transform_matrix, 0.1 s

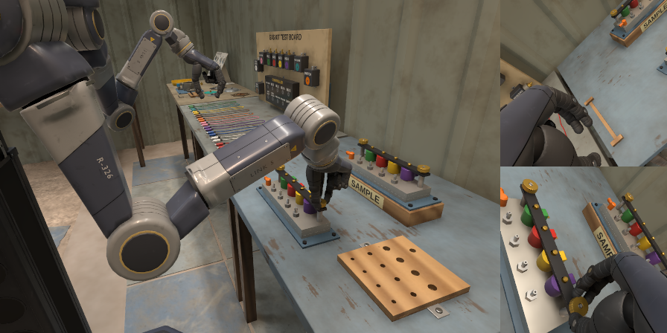R 501 -122 84, 0 0 -100, 77 64 0, 16, tips 15 31 124, 25 62 126, 6 63 125, -9 41 57, -21 40 52. L 375 346 253, 0 0 -100, -98 17 0, 32, tips 15 -23 124, 23 -71 126, 6 -70 125, -10 -41 66, -21 -39 59. Base. Camera 192 -610 425, 28 87 -41, 94 -33 -5
right matrix: -0.641 0.768 -0.004 0.501 0.768 0.641 0.001 -0.122 0.003 -0.002 -1.000 0.084; gripper: 0.016; thumb: 0.015 0.031 0.124; index: 0.025 0.062 0.126; middle: 0.006 0.063 0.125; ring: -0.009 0.041 0.057; little: -0.021 0.040 0.052
left matrix: -0.175 -0.985 0.000 0.375 -0.985 0.175 -0.002 0.346 0.002 0.000 -1.000 0.253; gripper: 0.032; thumb: 0.015 -0.023 0.124; index: 0.023 -0.071 0.126; middle: 0.006 -0.070 0.125; ring: -0.010 -0.041 0.066; little: -0.021 -0.039 0.059
base: 0.000 0.000 0.000

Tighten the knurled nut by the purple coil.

right matrix: -0.213 0.977 -0.002 0.502 0.977 0.213 0.003 -0.123 0.003 -0.001 -1.000 0.084; gripper: 0.001; thumb: 0.017 0.044 0.120; index: 0.023 0.054 0.123; middle: 0.006 0.055 0.122; ring: -0.010 0.042 0.056
left matrix: -0.174 -0.985 -0.002 0.375 -0.985 0.174 -0.001 0.345 0.001 0.001 -1.000 0.253; index: 0.023 -0.072 0.126; middle: 0.006 -0.071 0.125
base: 0.000 0.000 -0.001
